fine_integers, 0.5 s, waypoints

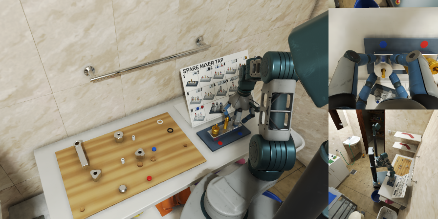R 148 -481 76, 0 0 -100, 98 22 0, 52, tips 0 -36 157, 35 0 157, 0 35 157, -36 0 158. Base. Camera 55 463 916, 34 -66 -67, -88 -47 2
14774,-48114,7632,19601,24525,-3,5243,0,-3593,15736,3520,0,15717,0,3550,15726,-3559,0,15763,0,0,0

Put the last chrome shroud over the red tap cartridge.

14781,-48044,9846,19603,24525,-6,5350,0,-3582,15760,3511,0,15716,0,3645,15721,-3624,0,15759,1,-2,1
